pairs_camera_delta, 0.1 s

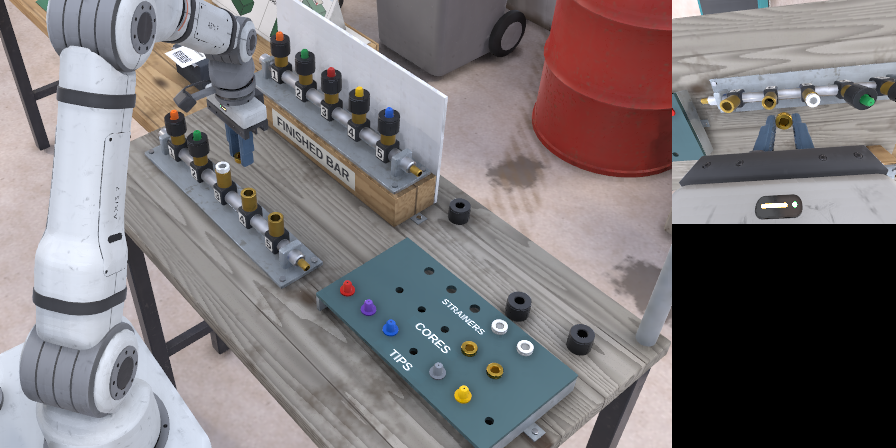R -161 -120 1406, 1 72 70, -63 -54 56, 23. Base. Camera 1048, -1 -72 -70

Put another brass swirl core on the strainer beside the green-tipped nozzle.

position x=-31 y=-20 z=+20 rotation rx=+0.2 ry=-0.2 rz=+0.1 grip=-23 | base forward=+0 left=+0 turn_left=+0.0
